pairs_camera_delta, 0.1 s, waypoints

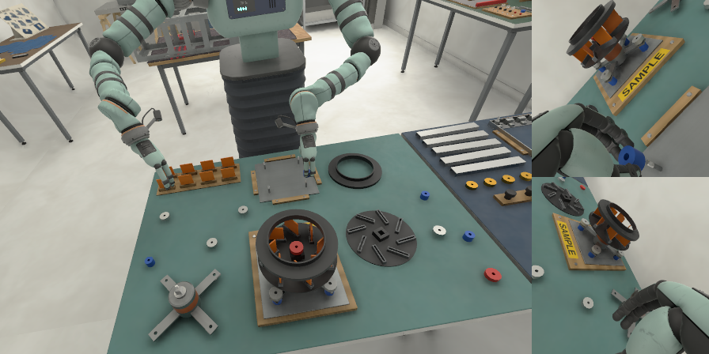R -263 5 730, 11 73 67, 61 49 -63, 40, tips 13 13 104, 18 65 105, 4 66 105. L 127 -20 853, 10 73 67, -13 -66 74, 13, tips 12 -27 104, 20 -53 105, 5 -52 105. Base. Camera 644, -10 -73 -67

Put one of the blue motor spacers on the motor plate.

R: position x=+0 y=+0 z=+0 rotation rx=+0.1 ry=+0.2 rz=+0.3 grip=+1 thumb thumb_x=+0 thumb_y=+0 thumb_z=+0 index index_x=+0 index_y=+1 index_z=+0 middle middle_x=+0 middle_y=+0 middle_z=+0 | L: position x=+1 y=+7 z=+7 rotation rx=+0.0 ry=+0.0 rz=-0.1 grip=-12 thumb thumb_x=+3 thumb_y=-16 thumb_z=-5 index index_x=-2 index_y=+11 index_z=-4 middle middle_x=+0 middle_y=+6 middle_z=-2 | base forward=+0 left=+0 turn_left=+0.0
